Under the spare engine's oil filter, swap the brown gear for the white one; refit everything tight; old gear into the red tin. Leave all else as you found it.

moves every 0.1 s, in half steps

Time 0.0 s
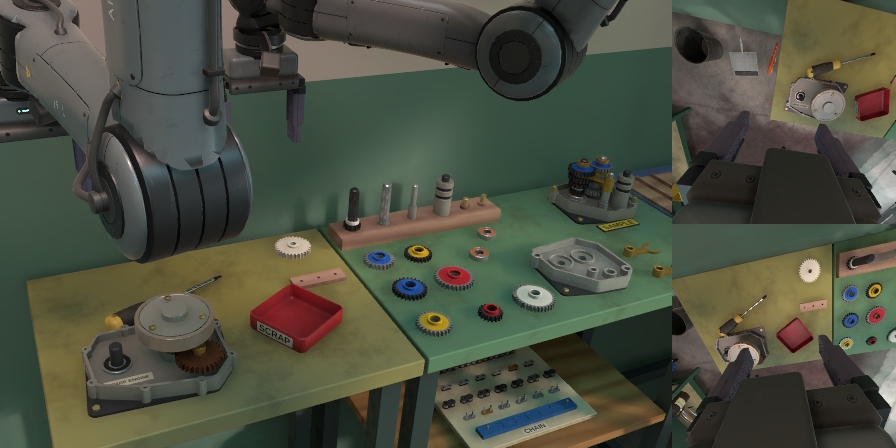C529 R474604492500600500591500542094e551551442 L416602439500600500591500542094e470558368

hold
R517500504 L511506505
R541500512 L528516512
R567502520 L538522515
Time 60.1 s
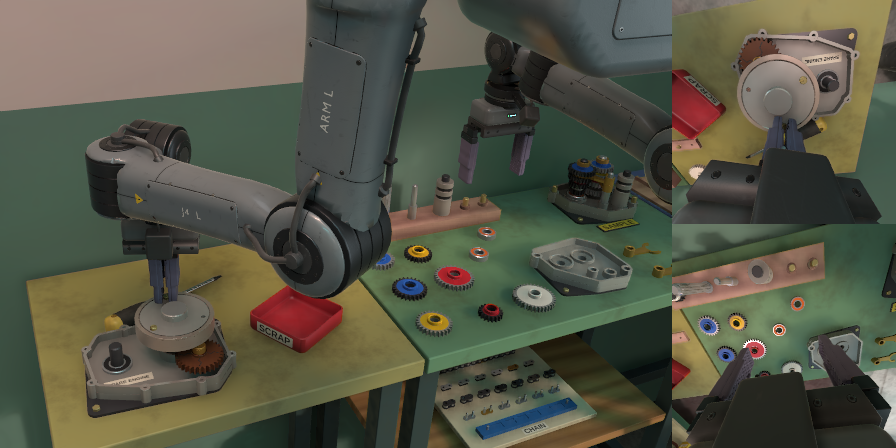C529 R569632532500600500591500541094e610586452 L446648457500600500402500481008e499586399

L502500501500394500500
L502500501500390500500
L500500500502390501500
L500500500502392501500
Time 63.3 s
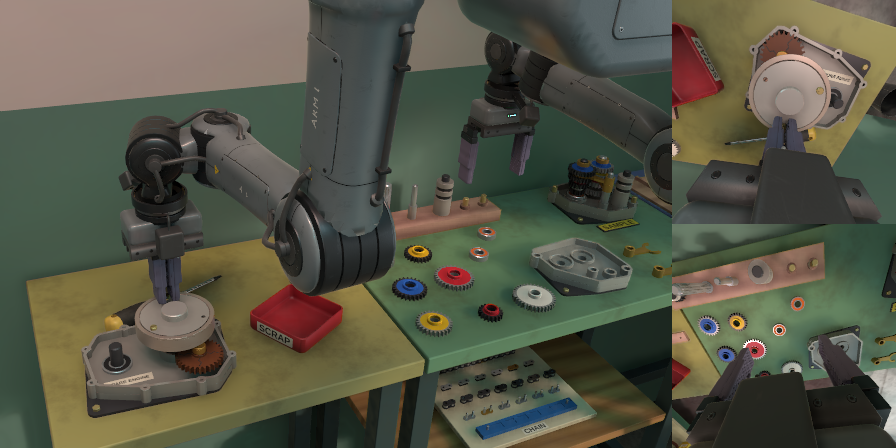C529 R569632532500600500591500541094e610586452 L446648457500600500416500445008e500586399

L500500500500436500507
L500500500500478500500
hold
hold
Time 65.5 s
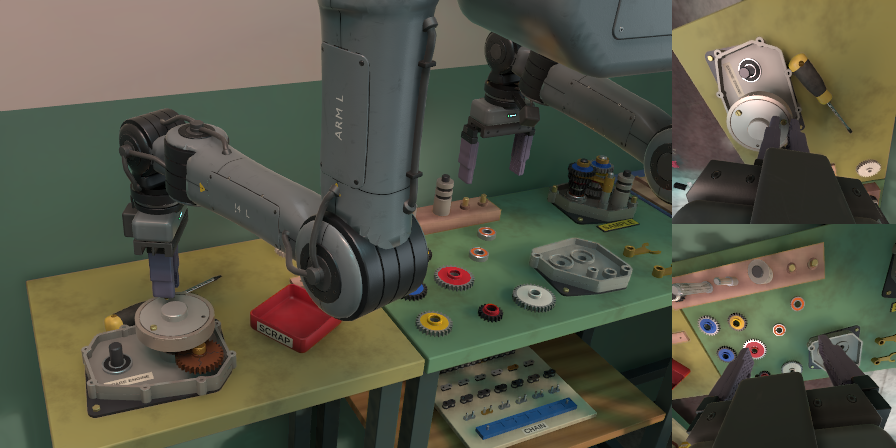C529 R569632532500600500591500541094e610586452 L446645457500600500513500599015e506586390

L500500500502604501500
L500502500500596500500
L499510502500560500500
L500518500500522500486
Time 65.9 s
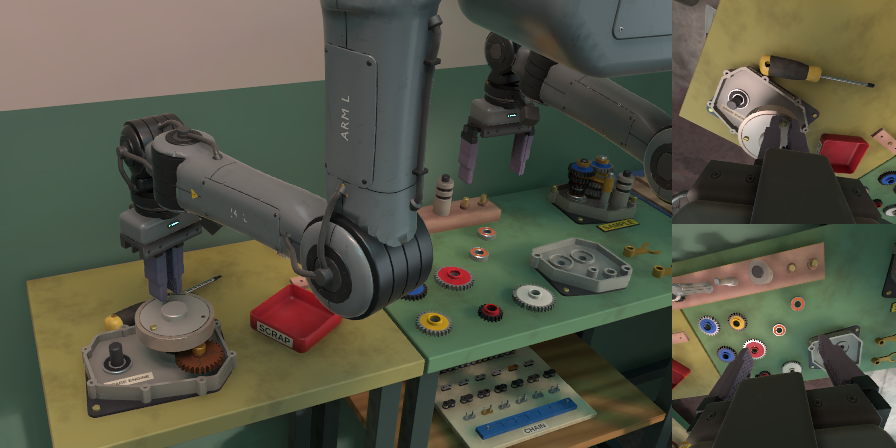C529 R569632532500600500591500541094e610586452 L446647457500600500565500576015e508586391

L501514498
L500506500
hold
hold
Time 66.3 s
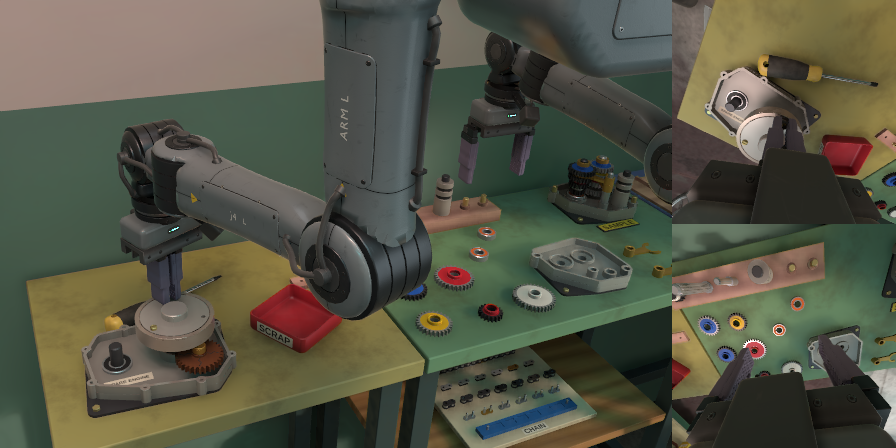C529 R569632532500600500591500541094e610586452 L446648457500600500565500576008e507586391

hold
L500500500500492500500
L500496500500454500500
L500492500500412500500
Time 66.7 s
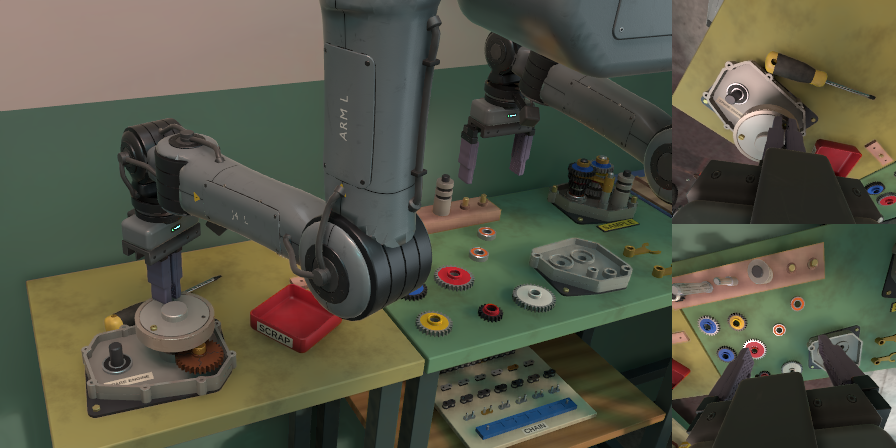C529 R569632532500600500591500541094e610586452 L446648457500600500545500589008e507586391

L499494502500394500500
L499494502500400500500
L499494502500438500500
L499494502500478500500
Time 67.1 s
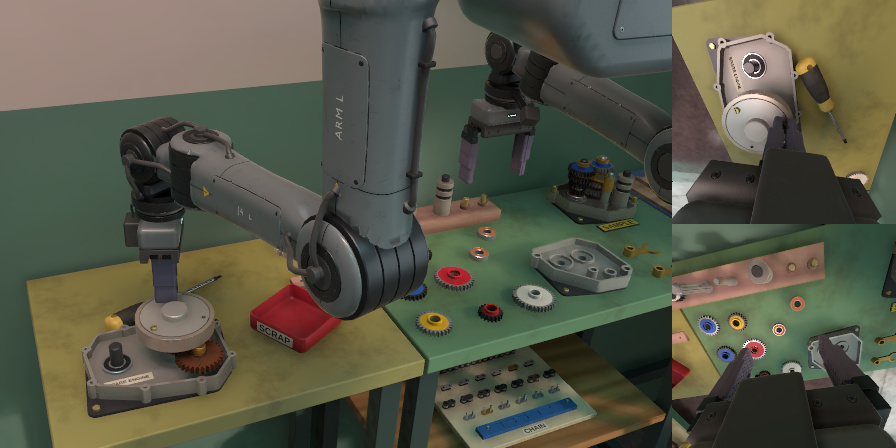C529 R569632532500600500591500541094e610586452 L446648457500600500488500599008e506586391

hold
hold
L499494502500462500500
L499492502500424500500
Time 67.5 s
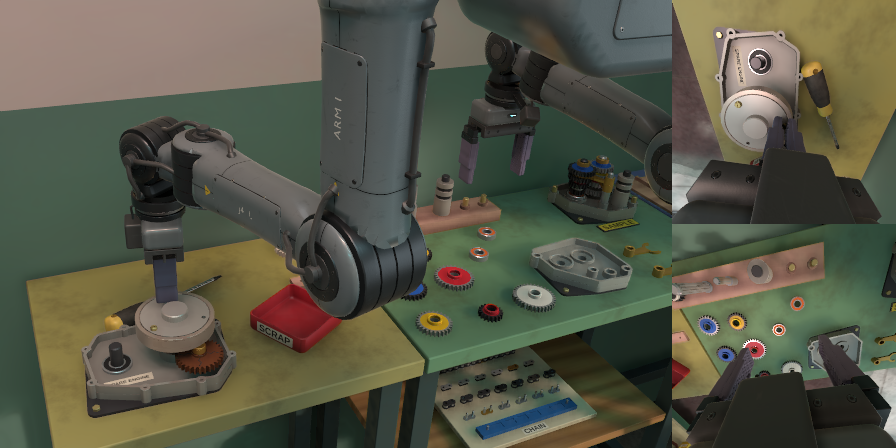C529 R569632532500600500591500541094e610586452 L446648457500600500468500595008e506586391

L499492502500412500500
L499492502500410500500
L500496500500410500500
L501502498500410500500
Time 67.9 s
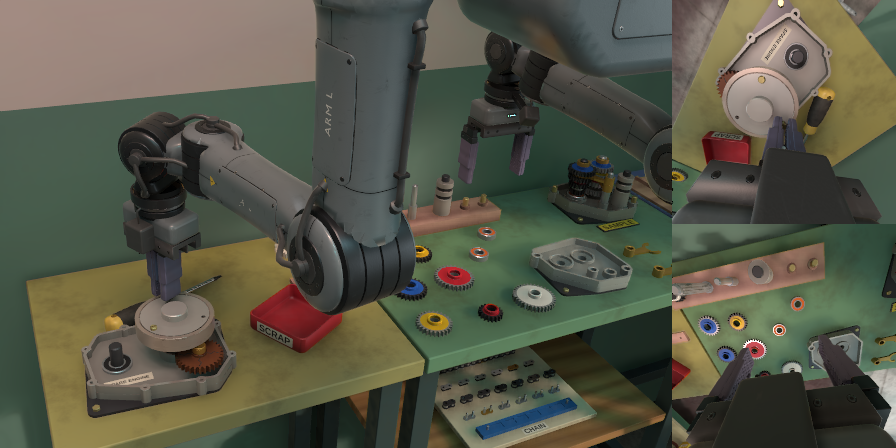C529 R569632532500600500591500541094e610585452 L446647457500600500415500553008e504586392

L501502498500410500500e494500505
L500502500500416500500
L498502499500448500500
L500502500498482499500
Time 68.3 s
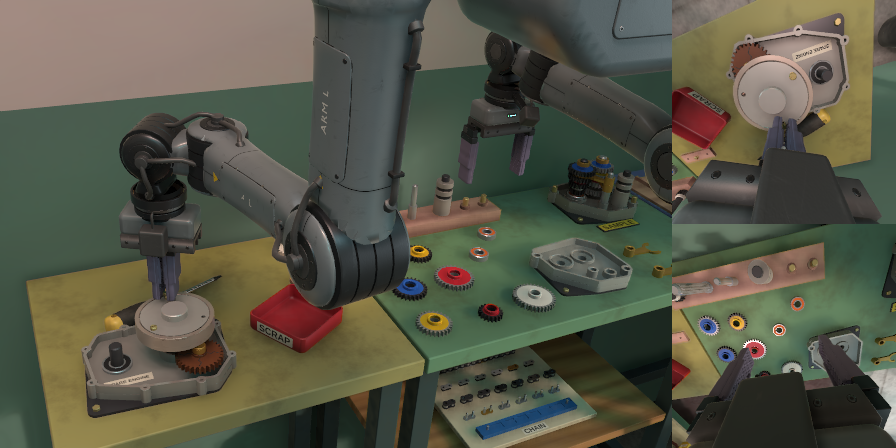C529 R569632532500600500591500541094e610585452 L446647457500600501400500506008e503586394

hold
hold
L500488500
L505480503500506500500
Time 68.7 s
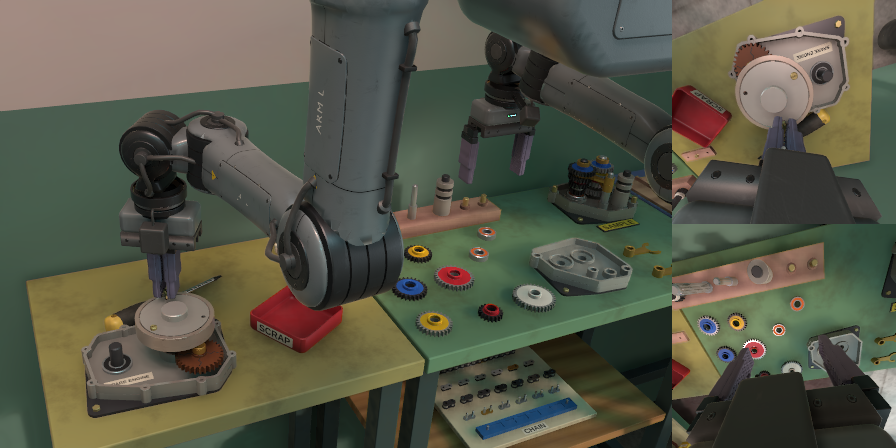C529 R569632532500600500591500541094e610585452 L446646457500600500400500506008e501586393

L522480518500530500500
L546486535500558500500
L563494549500580500500
L571502555501592498500
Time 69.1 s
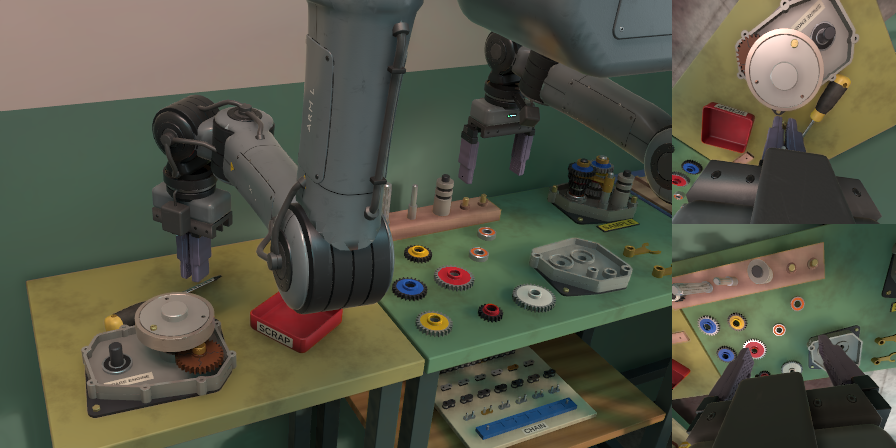C529 R569632532500600500591500541094e610585452 L457643466500600499414500552008e500586390

L574508559501596498500
L574512559503594500500
L574512559502594501500
L575514557500596500500
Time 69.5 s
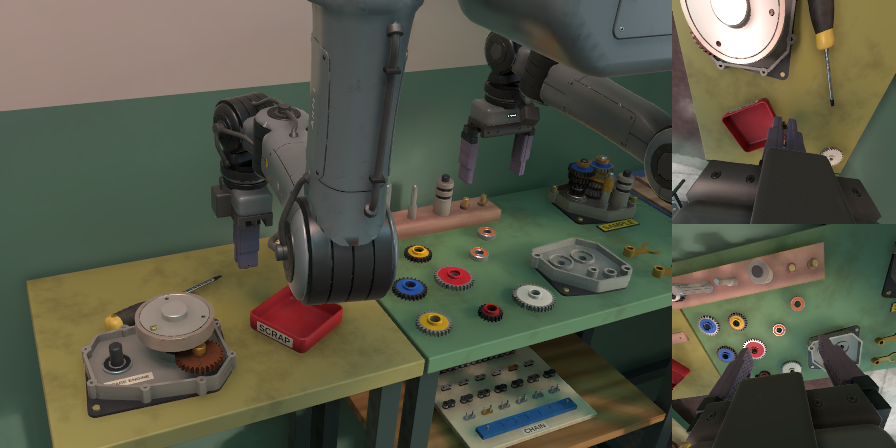C529 R569632532500600500591500541094e610585452 L471645477500600500462500593008e501586393

L573516556500596500500
L574516559501594498500
L575516557501594498500
L572516558501594498500
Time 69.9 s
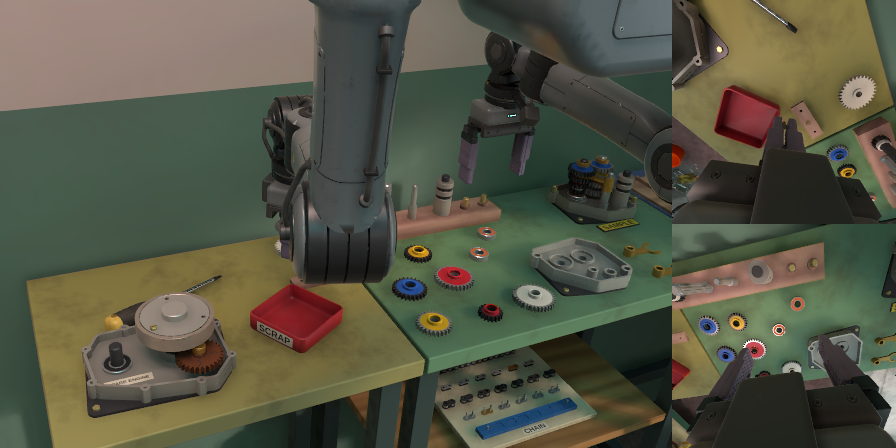C529 R569632532500600500591500541094e610585452 L487649490500600500534500594008e502586401

L570518557500592500500
L568520553500588500500
L557518545501574498500
L543516533501554498500
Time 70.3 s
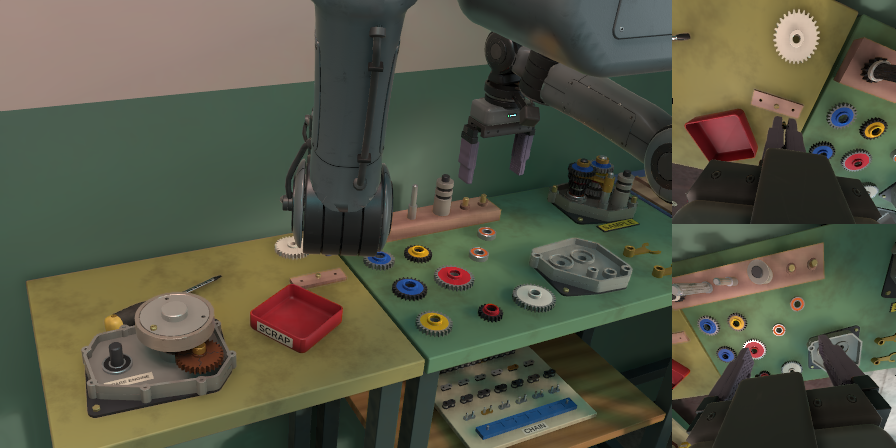C529 R569632532500600500591500541094e610585452 L503654502500600500587500549008e502584411

L525510517500530500500
L507506505
hold
hold
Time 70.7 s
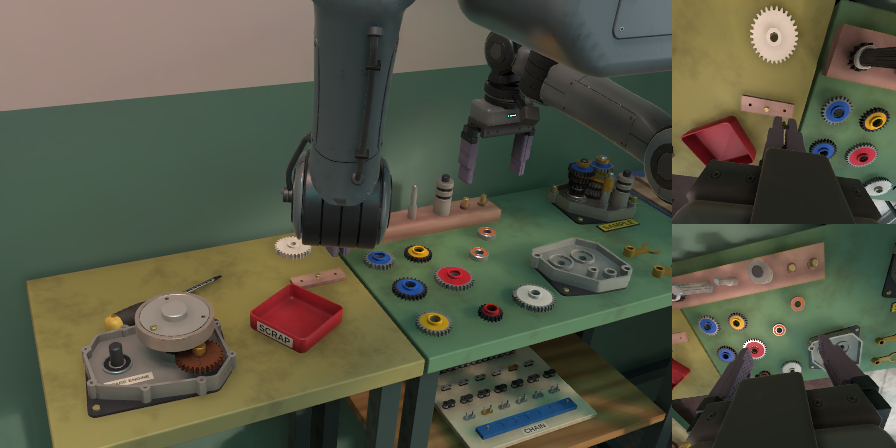C529 R569632532500600500591500541094e610585452 L505655503500600500591500542008e502584414

hold
L500500500
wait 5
L498500499
hold
hold
hold
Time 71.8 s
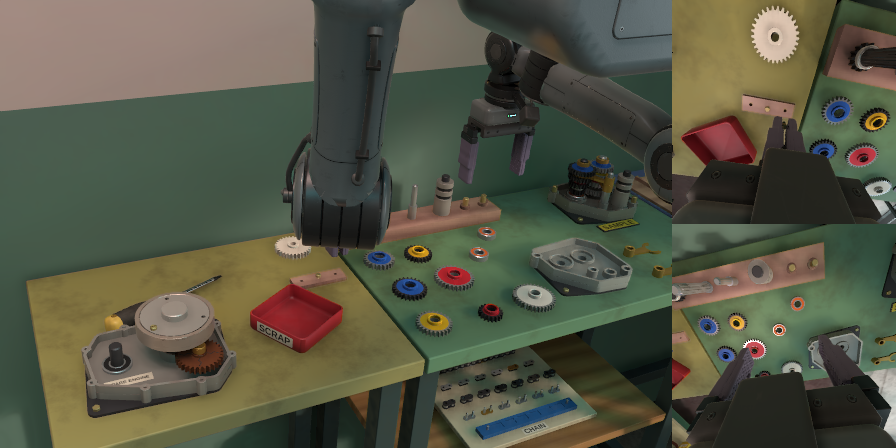C529 R569632532500600500591500541094e610585452 L505655503500600500591500542008e502584414

L500520503
L500538503
L499534502
L499522502
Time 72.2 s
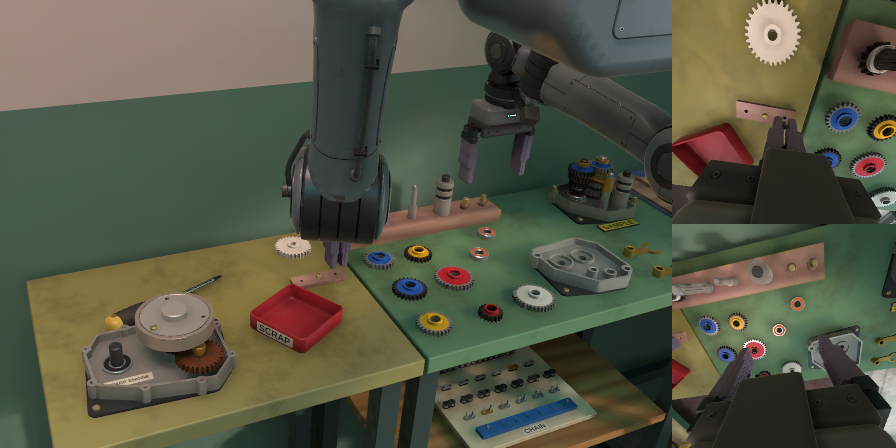C529 R569632532500600500591500541094e610585452 L505661503500600500591500542008e502583416

L499514502
L500510500
L502508501
L502510501e492500504
